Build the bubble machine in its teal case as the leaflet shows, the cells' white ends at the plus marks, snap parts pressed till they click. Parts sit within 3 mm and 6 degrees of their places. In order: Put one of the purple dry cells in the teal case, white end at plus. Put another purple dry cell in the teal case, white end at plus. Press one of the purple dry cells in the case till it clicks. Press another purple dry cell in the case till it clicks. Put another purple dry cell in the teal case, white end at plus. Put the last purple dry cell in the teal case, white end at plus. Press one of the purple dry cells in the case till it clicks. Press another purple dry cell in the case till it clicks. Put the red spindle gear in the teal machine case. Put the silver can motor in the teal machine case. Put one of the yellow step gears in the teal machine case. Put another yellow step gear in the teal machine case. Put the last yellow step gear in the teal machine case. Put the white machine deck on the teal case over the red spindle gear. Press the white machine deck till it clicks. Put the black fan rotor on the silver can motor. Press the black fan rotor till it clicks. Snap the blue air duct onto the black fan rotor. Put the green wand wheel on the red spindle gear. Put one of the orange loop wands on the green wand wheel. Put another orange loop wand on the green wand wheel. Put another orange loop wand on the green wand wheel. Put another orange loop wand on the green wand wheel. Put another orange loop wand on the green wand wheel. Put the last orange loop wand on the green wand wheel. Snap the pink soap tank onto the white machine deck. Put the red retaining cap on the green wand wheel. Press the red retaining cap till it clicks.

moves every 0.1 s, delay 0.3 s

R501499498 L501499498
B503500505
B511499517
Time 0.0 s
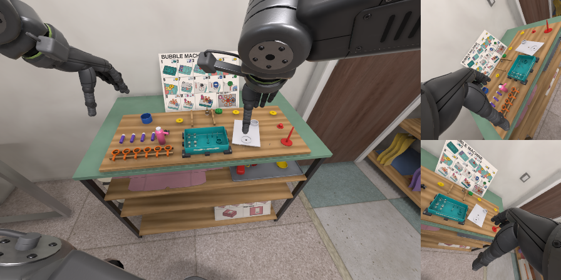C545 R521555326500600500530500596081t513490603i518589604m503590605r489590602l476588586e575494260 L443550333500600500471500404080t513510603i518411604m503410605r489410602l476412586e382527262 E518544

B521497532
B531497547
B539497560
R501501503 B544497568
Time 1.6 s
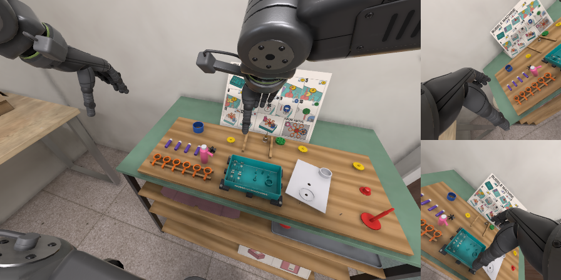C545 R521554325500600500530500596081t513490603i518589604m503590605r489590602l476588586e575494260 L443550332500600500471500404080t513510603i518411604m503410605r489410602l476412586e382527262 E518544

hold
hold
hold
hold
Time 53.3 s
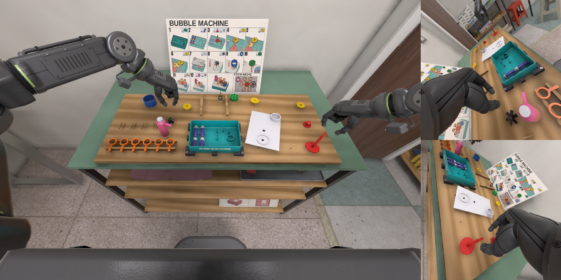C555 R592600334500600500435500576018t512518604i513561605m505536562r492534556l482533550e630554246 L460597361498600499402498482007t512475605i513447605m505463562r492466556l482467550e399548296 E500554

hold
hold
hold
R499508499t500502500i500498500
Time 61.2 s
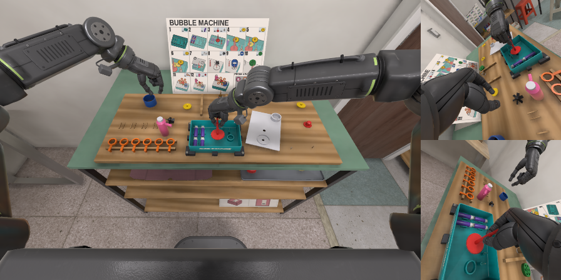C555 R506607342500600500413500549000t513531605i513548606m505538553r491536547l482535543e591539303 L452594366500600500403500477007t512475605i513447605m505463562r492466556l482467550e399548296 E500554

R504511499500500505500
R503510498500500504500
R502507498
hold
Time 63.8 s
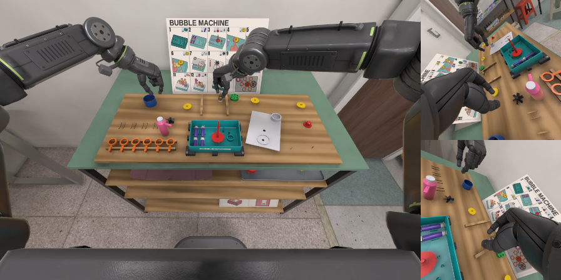C555 R508593370498600500445499583008t513525605i513554606m505537562r491534554l482533549e581533307 L452594366500600500403500477007t512475605i513447605m505463562r492466556l482467550e399548296 E500554

R503505527501512499500
R502503515
hold
hold
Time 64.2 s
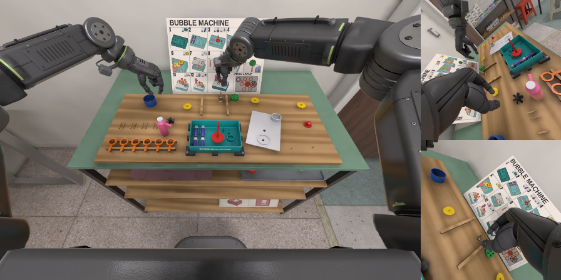C555 R509594384500600499462501593008t513525605i513554606m505537562r491534555l482533550e572536311 L452594366500600500403500477007t512475605i513447605m505463562r492466556l482467550e399548295 E500554

hold
hold
Ri500501500m500500501
Rt500492501i500510501m499501510
Rt500479501i502522501m498510527
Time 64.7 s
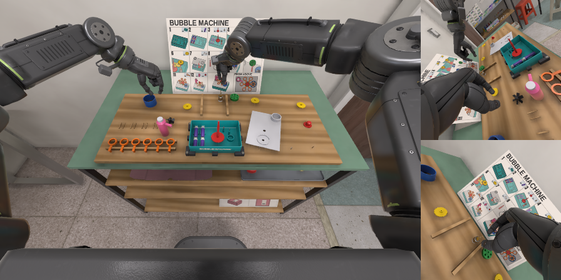C555 R509595386500600500465500594008t513525605i513554606m505537562r491534555l482533550e570537311 L452594366500600500403500477007t512475605i513447605m505463562r492466556l482467550e399548295 E500554

Rt500470499i504527500m498534539
Rt500473497i507525497m500545531
Rt500483497m502538515
Rm502524502
hold
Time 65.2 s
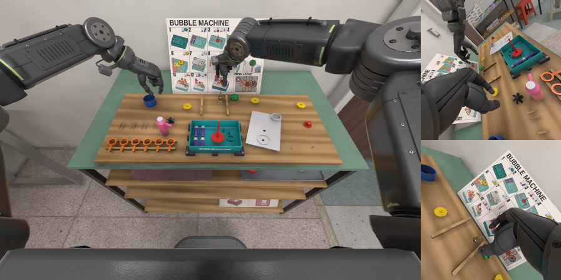C555 R509595386500600500465500594054t513502606i515579607m503556599r491534555l482533550e570537311 L452594366500600500403500477007t512475605i513447605m505463562r492466556l482467550e399548295 E500554

hold
hold
R502508505t500509501i500496500m500495500
R503518513t500515501i500490500m500489500e487513505
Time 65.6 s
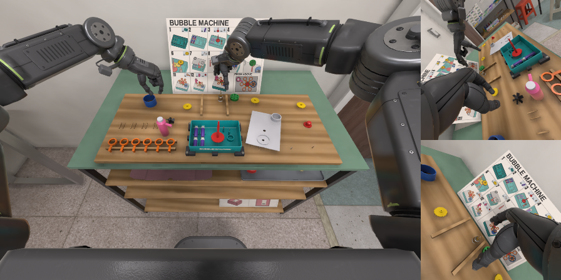C555 R509595386500600500465500594081t513490603i520587605m505589606r491534555l482533550e570537311 L452594366500600500403500477007t512475605i513447605m505463562r492466556l482467550e399548295 E500554

R504530522t500515501i500490500m500488500e480525508
R504535527t500512500m500488500
R503533524t500506500i500493499m500488500
R503525518t500506500i500491500m500490500
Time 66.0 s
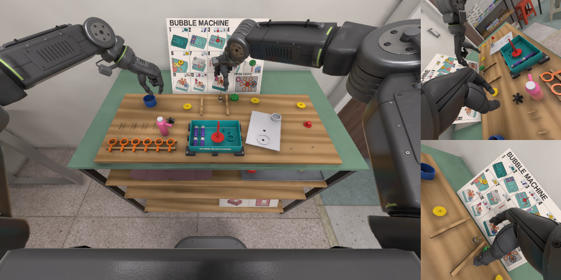C555 R509597388500600500465500594072t513498604i519581607m505584605r491534555l482533550e569539312 L452594366500600500403500477007t512475605i513447605m505463562r492466556l482467550e399548296 E500554

R503514510501501500500t500504500i500496500m500495500
Rt499500500m500499500
Rt500505500i500499500m500498500r500500499
Rt500501500m500499500r501500500
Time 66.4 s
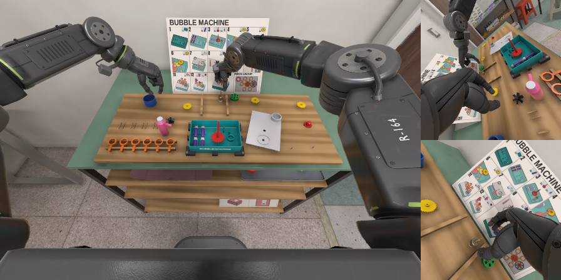C555 R510608396500600499464501593046t513510605i519569606m505568605r491534555l482533550e561549314 L452594366500600500403500477007t512475605i513447605m505463562r492466556l482467550e399548295 E500554

Rt501503500m500498500
Rt500499500i500498500m501500500
hold
Rt500499500r499500500
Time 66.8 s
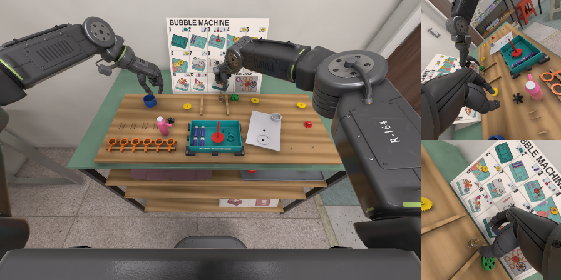C555 R511609397500600500465500594041t513513605i519567606m506566605r492534555l482533550e561550314 L452594366500600500403500477007t512475605i513447605m505463562r492466556l482467550e399548295 E500554

hold
Rm499500500
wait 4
R501499497
hold
hold
hold
R500508498t500503500i500497500m500497500
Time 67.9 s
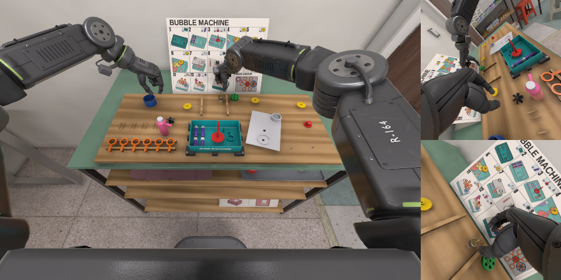C555 R511609397500600500465500594041t513512605i519566606m505566605r491533555l482533550e561549314 L452594366500600500403500477007t512475605i513447605m505463562r492466556l482467550e399548295 E500554

R500517497t500505500i500495500m500495500
R500527497
R500532497m500498499
R500529498t500508499i500496499m500496499r500501498l501500499
R501523498t500501500i500498500m500499500r500501500l500499500
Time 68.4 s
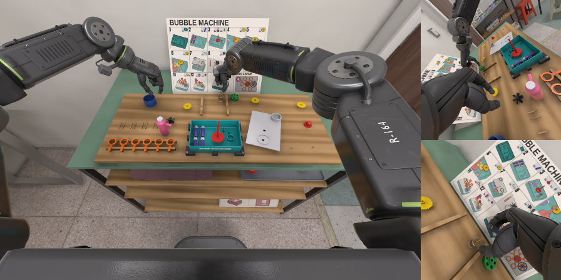C555 R510612397500600500465500594035t513516605i519563606m505563605r491533555l482533550e560552315 L452594366500600500403500477007t512475605i513447605m505463562r492466556l482467550e399548295 E500554

R501513498i501500500r500500501
hold
Ri500501500
hold
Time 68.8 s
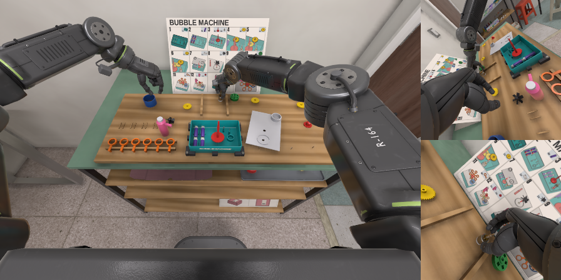C555 R510622397500600500465500594027t513520604i519559605m505560605r491534555l482533550e559557314 L452594366500600500403500477007t512475605i513447605m505463562r492466556l482467550e399548295 E500554

R501499498
hold
Rt500506500i500495500m500495500
R501500498
R501501498i500495500m500495500
Rt500505500i500494500m500495500
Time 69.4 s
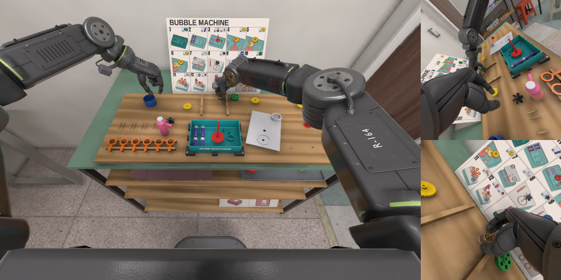C555 R510623397500600500465500594028t513519605i520559605m505559605r491534556l482532550e559557315 L452594366500600500403500477007t512475605i513447605m505463562r492466556l482467550e399548295 E500554

Rt500504500i500495500m500495500
Rt500505500i500494500m500495500
Rt500501500i500498500m500499500
Rt500507498i499496499m500498499r500500499
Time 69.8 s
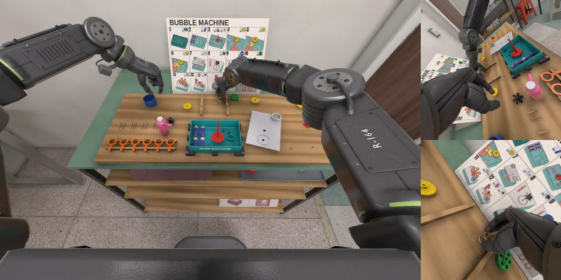C555 R510623397500600500465500594015t513525605i520553606m505553605r491534556l482532550e559558315 L452594366500600500403500477007t512475605i513447605m505463562r492466556l482467550e399548295 E500554

Rt501513495i499494497m500495497r500500497l501501498
Rt502517494i499492497m500493497
R501494496500499500500l501501498
R502484493500498500500i498491497m500493497r500500498l501500498e507488500
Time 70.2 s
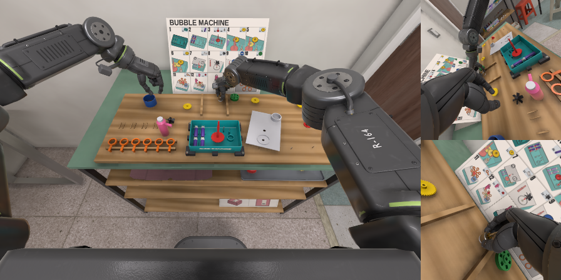C555 R510623397500600500465500594014t512525605i520552606m505552605r491534555l482532550e559558315 L452594366500600500403500477007t512475605i513447605m505463562r492466556l482467550e399548295 E500554

R503473483500495500500r500500498e521476498 Le502501501
R505464469500491500500r500500498l500500498e536465493
R507462453500486500500e549464488
R509467440500483500500r500500498l500500498e555465482
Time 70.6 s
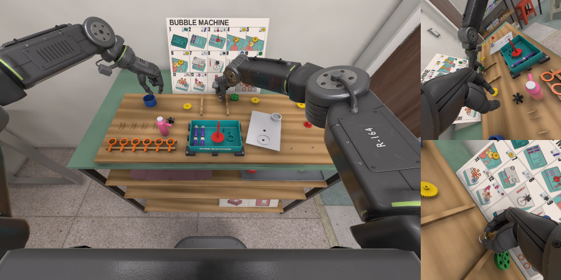C555 R511619395500600500463500593012t513527604i520552605m505551605r492534552l483533547e562554314 L452594366501600500403501477007t512475605i513447605m505463562r492466556l482467550e399548295 E500554

R510476432499482501500e554472479
R510484428499482501500
R510492427499482500500r500501498l500501499
R510497426499482500500
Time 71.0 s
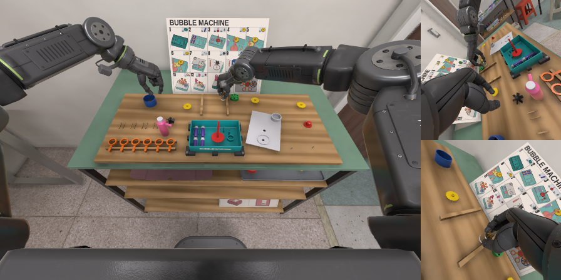C555 R513609379500600501448499586012t513527604i520552605m505551605r492534550l482533545e578542310 L452594366501600500403501477007t512475605i513447605m505463562r492466556l482467550e399548295 E500554

R510506429498481500500e537498477
R509517433498481500500e532506480
R507526447498483500500e521509487
R504530465499487500500
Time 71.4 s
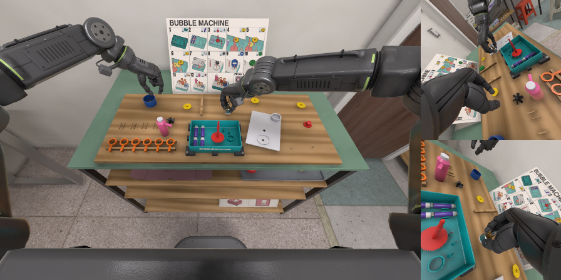C555 R516607355500600502432499573012t513527604i520552605m505551605r492534548l482534544e594538302 L452594366501600500403501477007t512475605i513447605m505463562r492466556l482467550e399548296 E500554

R502525482499491500500
hold
hold
R500501498
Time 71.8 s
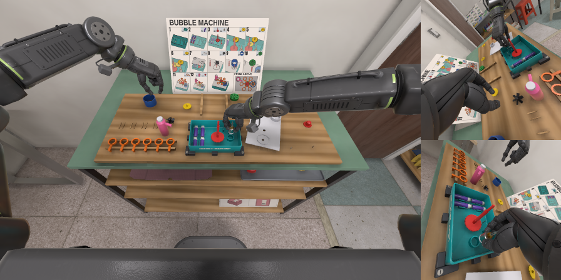C555 R518616342500600501421499561012t513527604i520552605m505551605r492534548l482534544e599542299 L452594366500600500403500477007t512475605i513447605m505463562r492466556l482467550e399548296 E500554

hold
hold
hold
hold
hold
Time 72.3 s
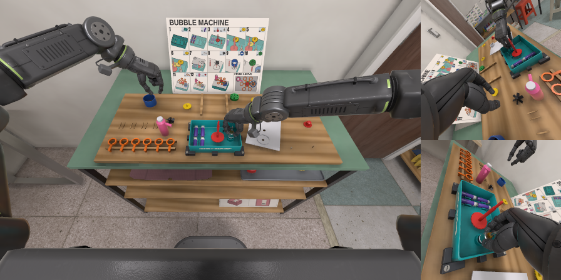C555 R518617342500600500420500560012t513527604i520552605m505551605r492534548l482534544e599542299 L452594366500600500403500477007t512475605i513447605m505463562r492466556l482467550e399548296 E500554

R499500500
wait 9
R501501498
R501503498
R501504498
R500504499
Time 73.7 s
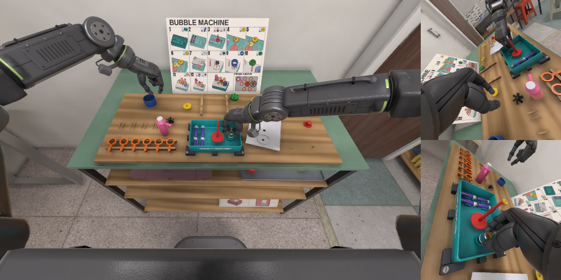C555 R518618342500600500420500560012t513527604i520552605m505551605r492534548l482534544e599543299 L452594366500600500403500477007t512475605i513447605m505463562r492466556l482467550e399548296 E500554

R500505499
R500505499
R500504499
hold
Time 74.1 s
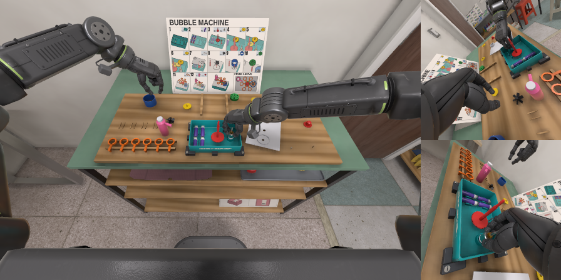C555 R518619342500600500420500560012t513527604i520552605m505551605r492534548l482534544e599544299 L452594366500600500403500477007t512475605i513447605m505463562r492466556l482467550e399548296 E500554

hold
hold
R501502499499500501500
R501505500498500502500
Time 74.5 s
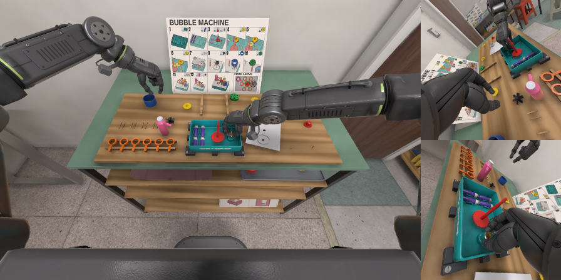C555 R518620342500600500420500560012t513527604i520552605m505551605r492534548l482534544e599544300 L452594366500600500403500477007t512475605i513447605m505463562r492466556l482467550e399548296 E500554

hold
hold
hold
hold
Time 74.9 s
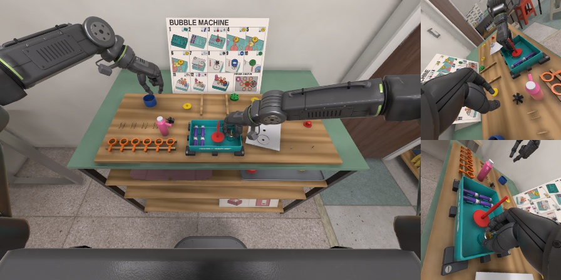C555 R518621342499600499420500560012t513527604i520552605m505551605r492534548l482534544e599545300 L452594366500600500403500477007t512475605i513447605m505463562r492466556l482467550e399548296 E500554

R500501499t501507498i500495499m500496499
R500502499t500501500i500499500m500499500
Rt500499500i500501500m500501500
Rt500499500i499502500m500502500
Rt500499500i499503500m500503500
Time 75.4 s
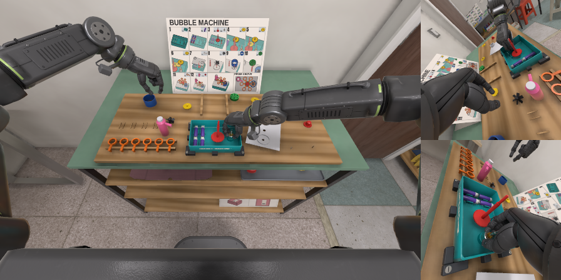C555 R518622342498600498420500560013t513526604i520552606m505551605r492534548l482534544e599545300 L452594366500600500403500477007t512475605i513447605m505463562r492466556l482467550e399548296 E500554

R501498499t500498500i500503500m500504500
R500486499500502500500t500497500i500503500m500505500
R501474500500503500500m500505500
R503465504500505500500
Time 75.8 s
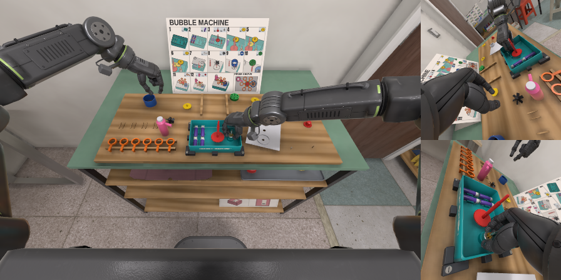C555 R518622342498600498420500560017t513524605i520555606m506553605r492534548l482534544e599545300 L452594366500600500403500477007t512475605i513447605m505463562r492466556l482467550e399548296 E500554

R508465511500506500500i500501500r500500503l500500502e503480494
R516475525500508500500m500500501
R525488540500509499500l500499502
R531500551501510499500m500499500r500500502l501498503
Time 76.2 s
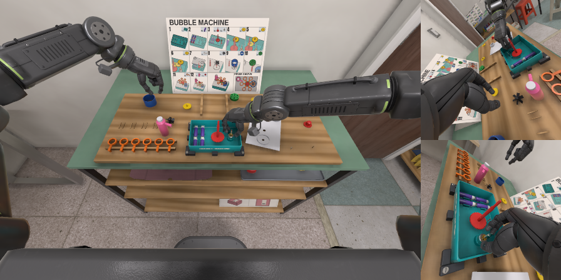C555 R519616342498600498422500562024t513521605i520557606m506558605r492534548l482534544e600542298 L452594366500600500403500477007t512475605i513447605m505463562r492466556l482467550e399548295 E500554

R534508555501510499500
R534512556501511500500r500500502l501499502e490514510
R535513556501511500500r500500502
R535513557502511499500l500500501
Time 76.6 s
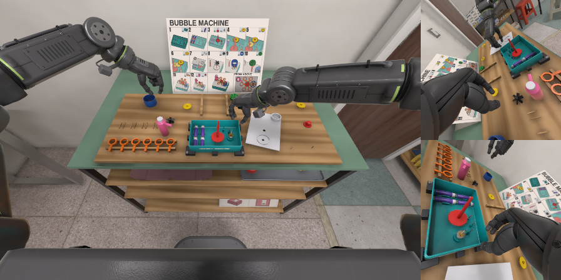C555 R527611356499600498429500570024t513521605i520558606m506558605r492534552l482533547e600541298 L452594366500600500403500477007t512475605i513447605m505463562r492466556l482467550e399548296 E500554

R535513556502511499500r500500502l500500501
R534513555502511499500
R532512552501511499500l500500501
R526510542501509499500
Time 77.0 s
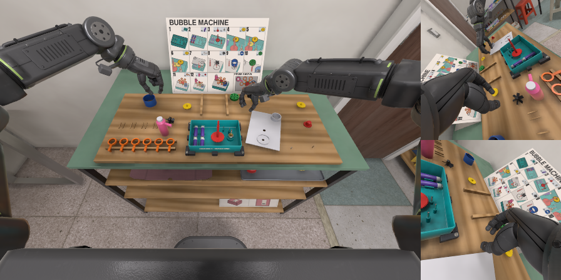C555 R538615375499600498438500578024t513521605i520558606m506557605r492534554l482532549e595547302 L452593366500600500403500477007t512475605i513447605m505463562r492466556l482467550e399548295 E500554

R519507531501506499500l500501501
R511504517502504499500
R505502507
hold
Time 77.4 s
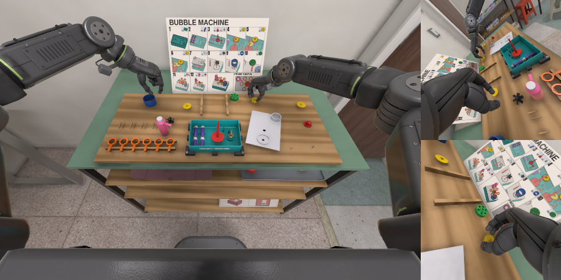C555 R547618392499600499447501585024t513521605i520558606m506557605r492534555l482532550e588555307 L452594366500600500403500477007t512475605i513447605m505463562r492466556l482467550e398548295 E500554

hold
hold
hold
hold
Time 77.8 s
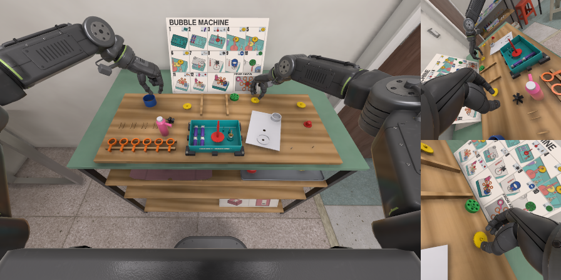C555 R549619395500600500449500586024t513521605i520558606m506557605r492534555l482533550e586556307 L452593366500600500403500477007t512475605i513447605m505463562r492466556l482467550e399548295 E500554

R500506499t500495500i500505499m500505500
R499513499t500490500i500510499m500510500
R499516498i500509500e492508504
R499515498
R500509498
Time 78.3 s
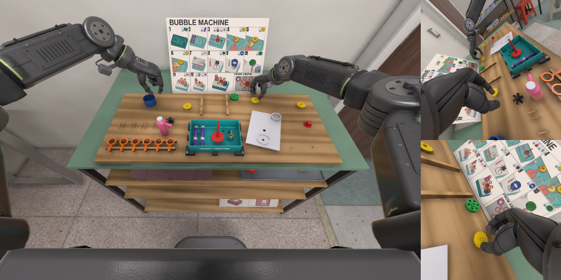C555 R549621395500600500449500586033t513517605i520562605m506562605r492534555l482533550e586557308 L452593366500600500403500477007t512475605i513447605m505463562r492466556l482467550e399548295 E500554

hold
hold
hold
hold
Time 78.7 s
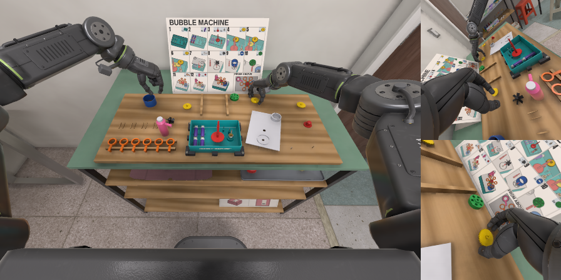C555 R549625395500600500449500586044t513511605i520568606m506567605r492534555l482533550e585559308 L452594366500600500403500477007t512475605i513447605m505463562r492466556l482467550e399548295 E500554

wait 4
R500500498t500506500i500495500m500495500
hold
Ri500495500m500495500
R500500498t500504500i500494500m500495500
Rt500504500i500494500m500495500
Rt500499500i500496500m500495500
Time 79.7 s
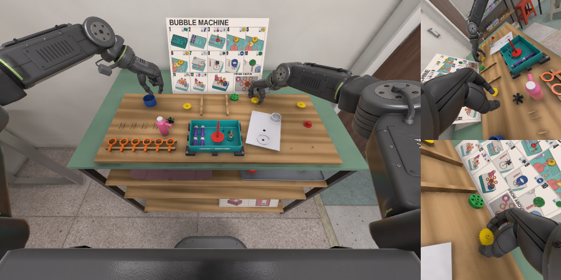C555 R549626395500600500449500586035t513516605i520563606m506563605r492534555l482533550e585559308 L452594366500600500403500477007t512475605i513447605m505463562r492466556l482467550e399548295 E500554

Rt500503499m500499499
Rt500508498i500496499m500499499r500500499l500500499
Rt501514497i499495498m500497499r500500497l500500498
R500498498t501514497i499494498m500496499
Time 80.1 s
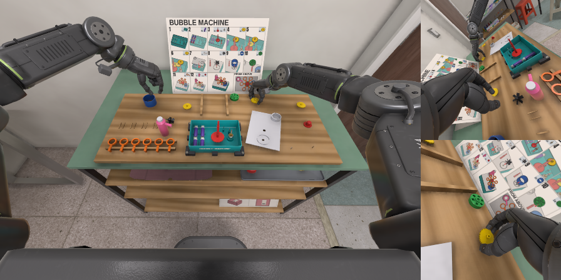C555 R549626395500600500449500586031t513516605i520559606m506559605r492534555l482533550e585559308 L452594366500600500403500477007t512475605i513447605m505463562r492466556l482467550e399548295 E500554

R498490497500499500500m499495499l501500498
R495481494500497500500t501512498i499493499r500500498l501500498
R487472485500492500500r500500498
R478467475500487500500r500500498l500500498
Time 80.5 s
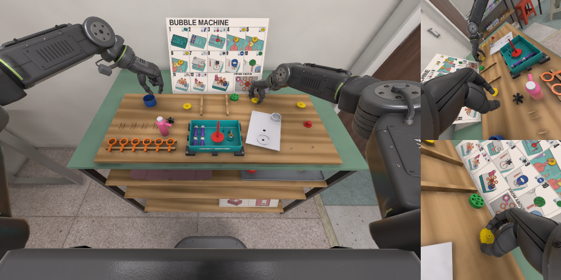C555 R549626395500600500449500586029t513518604i520560605m506560605r492534552l482533548e585559308 L452594366500600500403500477007t512475605i513447605m505463562r492466556l482467550e399548295 E500554

R469467465500482500500
R462471458500480500500m501494498r500500498l500500498
R458479454499478500500e510484493
R456486452499478500500
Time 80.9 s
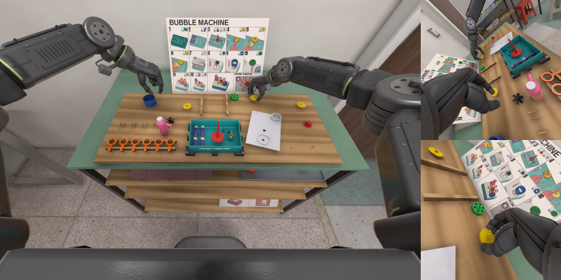C555 R546619391500600500443500582028t513519604i520560606m505559605r492534551l483533546e588554306 L452594366500600500403500477007t512475605i513447605m505463562r492466556l482467550e399548295 E500554

R455492451499478500500m500495498r499501499l500501499
R454496451499478501500
R454499451499478501500
R454502451499478501500
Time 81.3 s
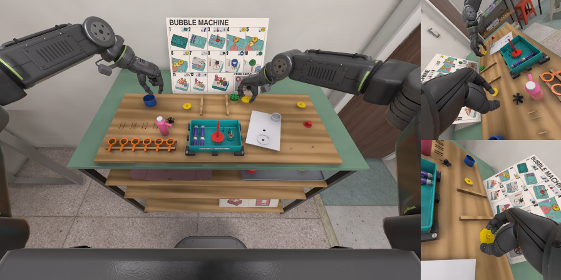C555 R531610376500600501424500565028t512518604i520560606m506559605r492534549l482533545e593547304 L452593366500600500403500477007t512475605i513447605m505463562r492466556l482467550e399548295 E500554

R456506452499478500500m500495499r500501499l500501499e490501506
R459511455499479500500
R469515466500483500500
R480518477500487500500
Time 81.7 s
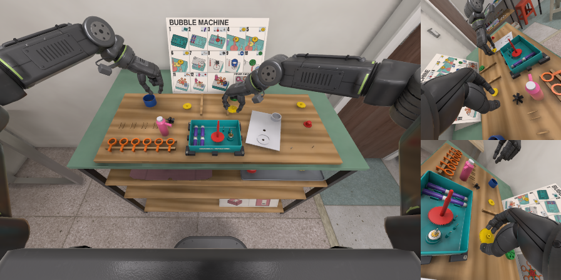C555 R516610360500600501410500544028t512518604i520559606m505559605r491535548l482534544e592547304 L452593366500600500403500477007t512475605i513447605m505463562r492466556l482467550e399548295 E500554

R491514488
hold
R500502498499499501500
hold
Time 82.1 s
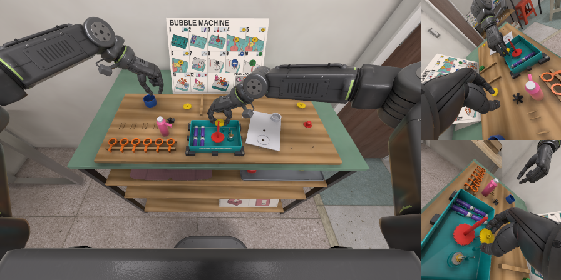C555 R507615350500600501404500527028t512518604i520560606m505559605r491536547l482535543e589550306 L452594366500600500403500477007t512475605i513447605m505463562r492466556l482467550e399548296 E500554

hold
hold
hold
hold
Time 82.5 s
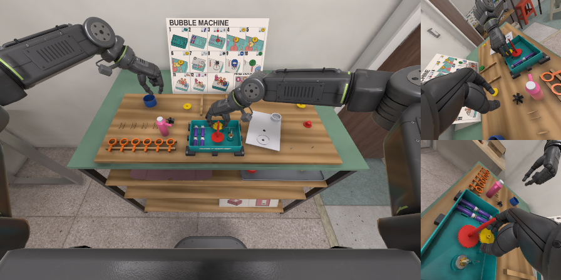C555 R506617349500600500403500525028t512518604i520560606m505559605r491536547l482535543e589551306 L452594366500600500403500477007t512475605i513447605m505463562r492466556l482467550e399548295 E500554

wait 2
Rt502512497i499492498
R500500499
R499502500
R499503500
R499504500
